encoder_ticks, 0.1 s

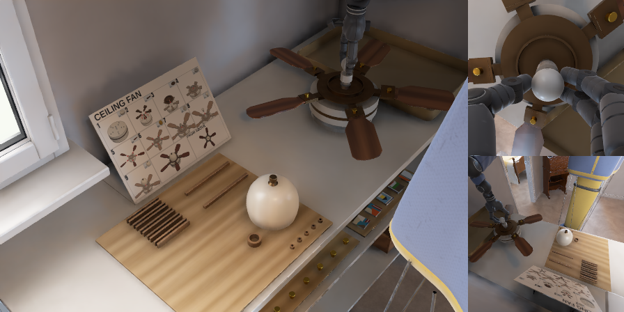R joints 78 45 -87 78 -82 -7 159, 864 -398 1014, 1 1 -100, 80 -60 0, 36, tips 0 -30 177, 15 28 178, -15 29 178. Torso joints 916. Base. Camera -250 747 1996, 64 -39 -66, -55 -84 -3
2934,2559,1062,2931,1116,1965,3856,36,0,-30,177,15,28,178,-15,29,178,916,0,0,2048

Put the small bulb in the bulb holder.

2955,2559,1025,2935,1133,1983,3939,40,0,-32,177,15,31,178,-15,31,178,916,0,0,2048
